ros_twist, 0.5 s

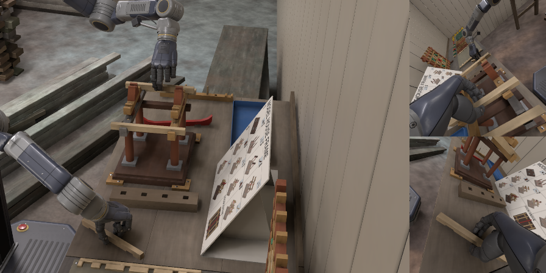R 480 -400 18, -1 0 -100, 51 86 0, 27, tips 15 26 125, 24 68 125, 6 68 125, -10 40 64, -21 39 58. L 522 65 232, 0 0 -100, -1 100 0, 10, tips 15 -33 124, 23 -57 125, 7 -58 124, -10 -40 64, -21 -39 57. Base. Camera 821 -1496 1026, -8 85 -52, 99 12 3

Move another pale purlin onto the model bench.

right_twist: {linear: {x: 0.007, y: 0.017, z: 0.148}, angular: {x: 0.00, y: 0.00, z: 0.11}}
right_gripper: {position: 0.028}
right_thumb: {thumb_x: 0.000, thumb_y: 0.000, thumb_z: 0.000}
right_index: {index_x: 0.000, index_y: 0.000, index_z: 0.000}
right_middle: {middle_x: 0.000, middle_y: 0.000, middle_z: 0.000}
right_ring: {ring_x: 0.000, ring_y: 0.000, ring_z: 0.005}
right_little: {little_x: 0.000, little_y: 0.000, little_z: 0.000}
left_twist: {linear: {x: 0.005, y: 0.052, z: 0.069}, angular: {x: 0.00, y: 0.00, z: 0.09}}
left_gripper: {position: 0.000}
left_thumb: {thumb_x: 0.000, thumb_y: -0.003, thumb_z: 0.000}
left_index: {index_x: 0.001, index_y: 0.004, index_z: 0.000}
left_middle: {middle_x: 0.000, middle_y: 0.000, middle_z: 0.000}
left_ring: {ring_x: 0.000, ring_y: 0.000, ring_z: -0.008}
left_little: {little_x: 0.000, little_y: 0.000, little_z: -0.005}
cmd_vel: {linear: {x: 0.000, y: 0.000}, angular: {z: 0.000}}
